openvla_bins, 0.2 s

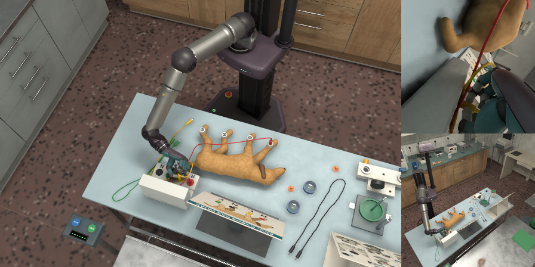R -88 191 1583, 6 98 -19, 100 -7 -4, 1, tips 18 34 106, 19 56 108, 7 45 62, -10 44 56, -22 42 51. Camera 1547, -7 -47 -88

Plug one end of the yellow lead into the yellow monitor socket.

129 130 131 128 128 128 0 129 131 126 129 125 126 128 128 128 128 128 128 128 128 128
